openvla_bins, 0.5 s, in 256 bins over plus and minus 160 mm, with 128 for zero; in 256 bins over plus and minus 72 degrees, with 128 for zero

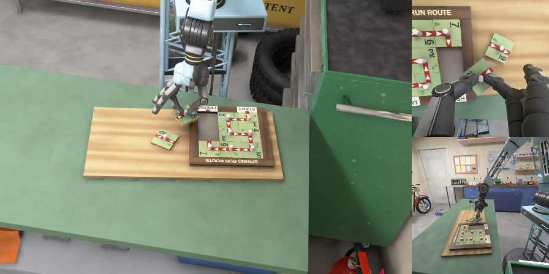R -65 -94 1762, -15 83 54, -99 -14 -5, 8, tips 0 -16 176, 30 99 175, 0 16 178, -30 106 172. Base. Camera 1320, 7 -68 -73

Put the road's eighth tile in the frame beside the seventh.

167 144 116 134 85 85 0 128 128 128 128 128 128 128 128 128 128 128 128 128 128 128
